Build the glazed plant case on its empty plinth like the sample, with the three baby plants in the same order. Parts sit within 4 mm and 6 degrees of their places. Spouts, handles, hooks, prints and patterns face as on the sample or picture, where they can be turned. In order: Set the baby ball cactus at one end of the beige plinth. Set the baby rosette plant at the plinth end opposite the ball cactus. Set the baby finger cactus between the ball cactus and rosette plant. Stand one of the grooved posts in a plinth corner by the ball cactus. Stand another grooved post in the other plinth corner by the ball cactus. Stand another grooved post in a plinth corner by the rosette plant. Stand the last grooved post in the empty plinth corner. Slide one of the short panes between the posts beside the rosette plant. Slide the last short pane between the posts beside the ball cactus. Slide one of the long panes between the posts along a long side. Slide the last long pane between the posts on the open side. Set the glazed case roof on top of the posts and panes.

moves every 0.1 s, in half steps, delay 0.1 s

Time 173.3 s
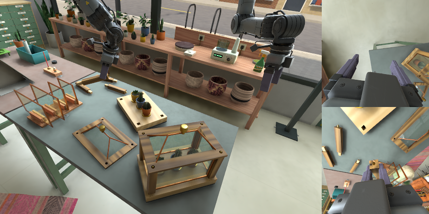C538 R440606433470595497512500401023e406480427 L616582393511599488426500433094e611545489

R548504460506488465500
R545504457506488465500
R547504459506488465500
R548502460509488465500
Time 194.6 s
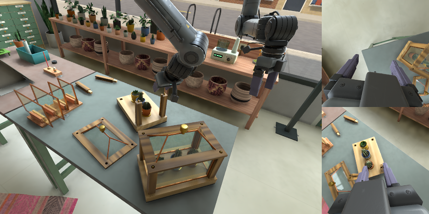C538 R507601409477577560593500537044e475496377 L601582381509599486415500447094e613544478

B500501429
B500501425
B500500423
B500500422
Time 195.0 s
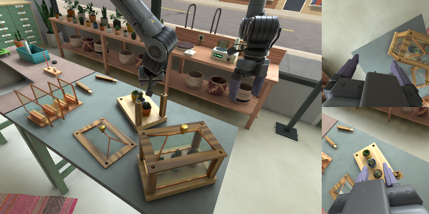C538 R495601416488577563598500518044e455496393 L582582372506599485407500464094e612544463

B500500422
B500500423
B500500427
B500500431
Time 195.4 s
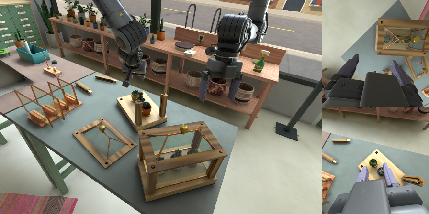C538 R480601431506577564600500491044e437496416 L552582365502599484401500490094e606544446

B500500437
B500500444
B500500451
B500500460
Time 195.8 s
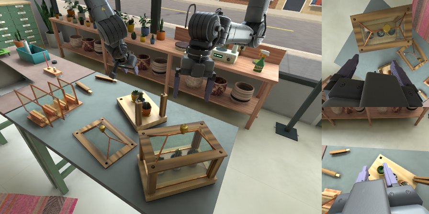C538 R472601443517577562596500473044e427496438 L531582365499599484400500509094e599544434

B500500470
B500500480
B500500489
hold
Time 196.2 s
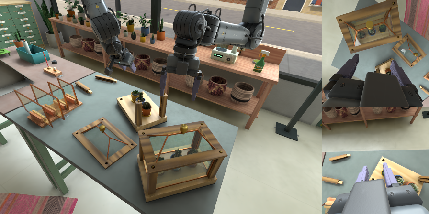C538 R470601449523577560594500465044e424496449 L521582366497599484401500517094e594544429

hold
R498500501
R488500504498496501500
R476500508494490502500
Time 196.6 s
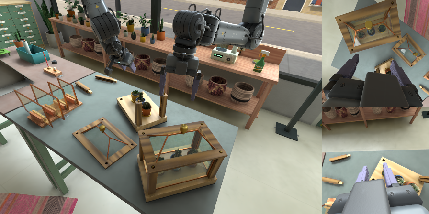C538 R469601449522577560594500465044e424496450 L521582366497599484401500517094e594544428

R461504512490484503500
R448510518485480504500
R438518521482474503500
R428524525480472503500
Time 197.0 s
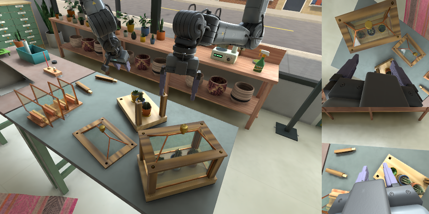C538 R462602452514581556597500475044e420493453 L521582366497599484401500517094e594544429

R428528525478470502500
R428530525478470502500
R429532522478470502500e469500557
R429532522480470500500e466506574
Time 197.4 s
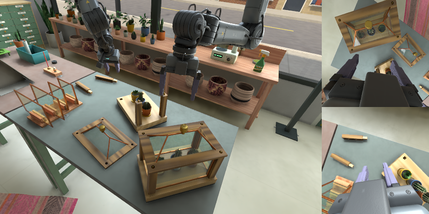C538 R444609458500590543600499501044e413490461 L521582366497599484401500517094e594544429

R430534524479470499500e469504580
R432534523479470496500e471500583
R432534523479470496500e475498585
R432536523478470494500e479494577
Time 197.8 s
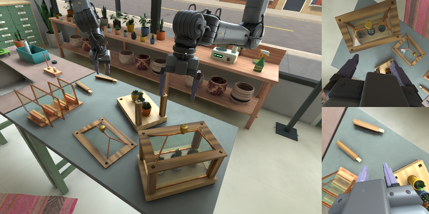C538 R431615462494595530598499521044e406491478 L521582366497599484401500517094e594544429

R433536524479470493500e486498577
R433536524481470492500e491498570
R434538526480470490500e495500559
R434538523481470489500e500506553
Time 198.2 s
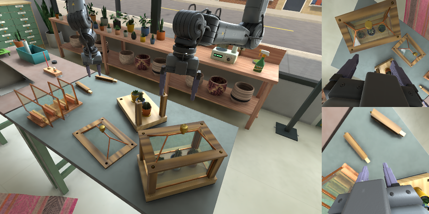C538 R414625469495599512589500545044e403491494 L521582366497599484401500517094e594544429

R434538523481470489500
R436540522482470486500
R436542525482470486500
R440544524485470487500
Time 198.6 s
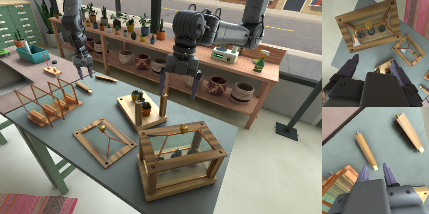C538 R399633474503600498577499564044e404493502 L521582366497599484401500517094e594544429

R449542522489474489500
R461536515490480490500
R473526511492488493500
R485518507496494498500
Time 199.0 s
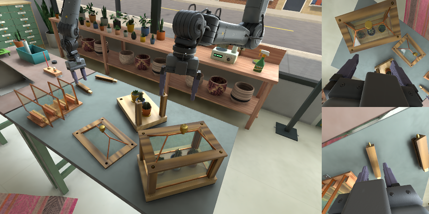C538 R389642478513599490564500577044e409502500 L521582366497599484401500517094e594544428

R493510501499496498500
hold
hold
hold
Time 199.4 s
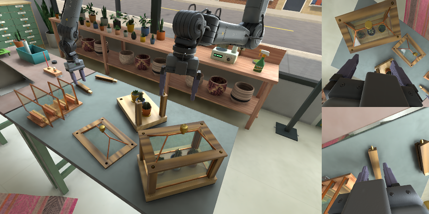C538 R387644479514598489562500578044e411506498 L521582366497599484401500517094e594544428

hold
hold
R498510501
R498520504501502502500
R501530502
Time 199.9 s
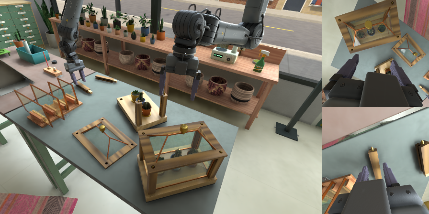C538 R387645479514598489563500578044e412507498 L521582366497599484401500517094e594544429

R500534500498500501460
R502528499498500501460
R501518502500500500460
R499508498500500500462
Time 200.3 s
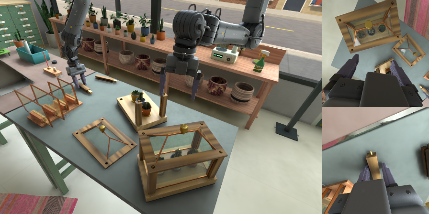C538 R388651479513599489563500578031e418515495 L521582366497599484401500517094e594544428

hold
hold
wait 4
R500486500
R500470500501502502500
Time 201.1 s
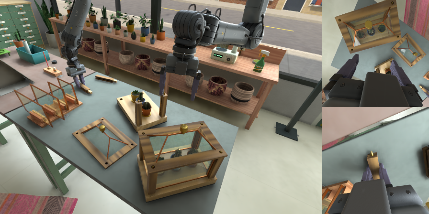C538 R387652479513599489563500578023e419517495 L521582366497599484401500517094e594544428

R502458499502510503500
R511458494504518505500
R517466492508526507500
R518474491510532510500
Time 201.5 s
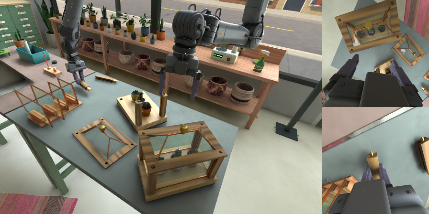C538 R388644479510599490569501573023e410505499 L521582366497599484401500517094e594544429

R521480491513534510500
R522484493512534509500
R521484491513534507500
R519482492513534507500
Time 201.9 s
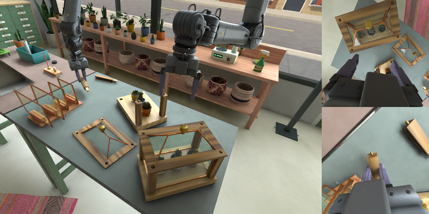C538 R393639477501600497585501553023e407499501 L521582366497599484401500517094e594544429

R521482491515534506500
R524484494514534505500
R524484492515534503500
R522482493515534503500
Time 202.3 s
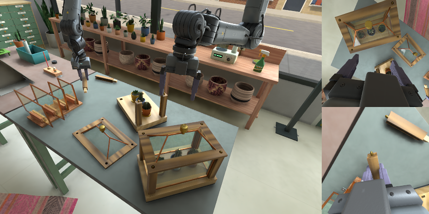C538 R398636475497600508596500529023e406498500 L521582366497599484401500517094e594544428

R524482492515534503500
R525482493516534501500
R527484492516534501500
R524484494516534501500
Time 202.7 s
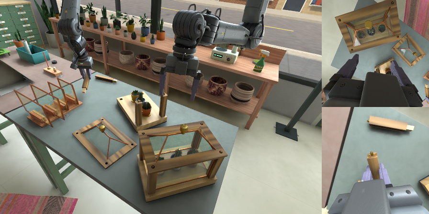C538 R403632473499598521600500504023e407499496 L521582366497599484401500517094e594544428

R525486493516534498500
R527486492515534496500
R528486491515534496500
R528486494516534495500
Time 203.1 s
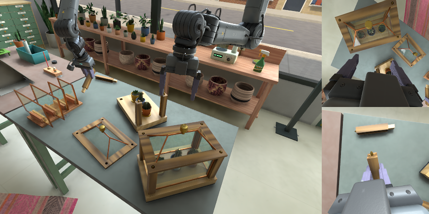C538 R409628472507595531597500477023e408501491 L521582366497599484401500517094e594544428

R527486492515534493500
R528486491514534495500
R528486491512534493500
R528486491514534492500
